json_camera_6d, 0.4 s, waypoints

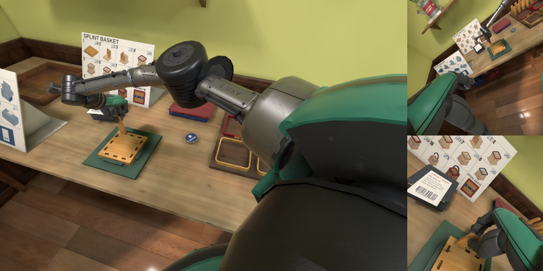R -333 -66 656, -4 66 75, 26 -72 64, 3, tips 16 37 124, 23 55 126, 6 55 125, -10 43 56, -22 42 51. L -564 152 -66, -5 69 73, -9 72 -69, 96, tips 15 12 123, 21 -106 124, 4 -106 125, -13 -107 122, -28 -104 102. Base. Head -44 45. Camera 566, 4 -68 -73
{"right": {"position": [-0.333, -0.066, 0.656], "rotation": [-0.963, -0.227, 0.143, 0.265, -0.717, 0.644], "gripper": 0.003, "thumb": [0.016, 0.037, 0.124], "index": [0.023, 0.055, 0.126], "middle": [0.006, 0.055, 0.125], "ring": [-0.010, 0.043, 0.056], "little": [-0.022, 0.042, 0.051]}, "left": {"position": [-0.564, 0.152, -0.066], "rotation": [0.995, 0.098, -0.025, -0.088, 0.721, -0.687], "gripper": 0.096, "thumb": [0.015, 0.012, 0.123], "index": [0.021, -0.106, 0.124], "middle": [0.004, -0.106, 0.125], "ring": [-0.013, -0.107, 0.122], "little": [-0.028, -0.104, 0.102]}, "base": [0.000, 0.000, 0.000], "head": [-0.765, 0.778]}

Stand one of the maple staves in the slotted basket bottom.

{"right": {"position": [-0.333, -0.065, 0.656], "rotation": [-0.963, -0.227, 0.143, 0.265, -0.717, 0.645], "gripper": 0.007, "thumb": [0.016, 0.035, 0.124], "index": [0.023, 0.058, 0.125], "middle": [0.006, 0.057, 0.125], "ring": [-0.010, 0.043, 0.055], "little": [-0.021, 0.041, 0.052]}, "left": {"position": [-0.564, 0.151, -0.066], "rotation": [0.995, 0.098, -0.025, -0.088, 0.721, -0.687], "gripper": 0.096, "thumb": [0.015, 0.012, 0.123], "index": [0.021, -0.106, 0.124], "middle": [0.004, -0.106, 0.125], "ring": [-0.013, -0.107, 0.122], "little": [-0.028, -0.104, 0.102]}, "base": [0.000, 0.000, 0.000], "head": [-0.765, 0.778]}
